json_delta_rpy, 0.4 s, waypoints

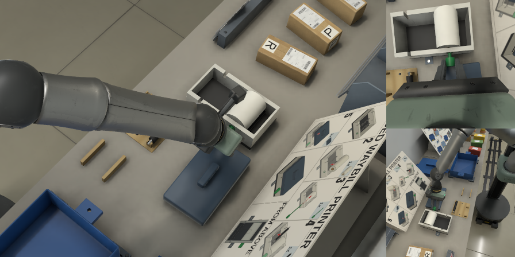R 500 -477 45, 48 0 -88, -1 -100 0, 20. Base. Camera -92 -783 1245, 41 27 -87, 62 -78 5

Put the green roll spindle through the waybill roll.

{"arm": {"position": {"x": 11.5, "y": -0.1, "z": -0.2}, "rotation": {"roll": 0.0, "pitch": -0.9, "yaw": 0.0}, "grip": 0.00}, "base": {"forward": -0.1, "left": 0.0, "turn_left": 0.0}}
